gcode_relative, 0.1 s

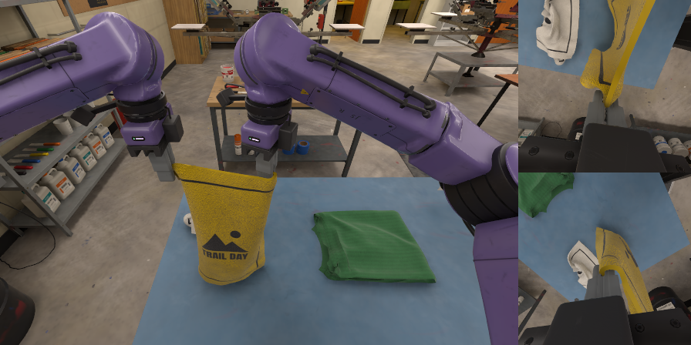R 458 -14 1275, -1 0 -100, -90 43 0, 3. L 464 177 1276, 0 0 -100, -100 -1 0, 7. Base. Head 0 41. Camera 134 0 1564, 75 0 -66, 0 -100 0

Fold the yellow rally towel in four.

T1 G91 G1 X1.3 Y-3.5 Z2.0 A0.0 B0.0 C-3.4 S0.0
T2 G91 G1 X1.3 Y-2.1 Z1.2 A0.0 B0.0 C0.0 S6.1
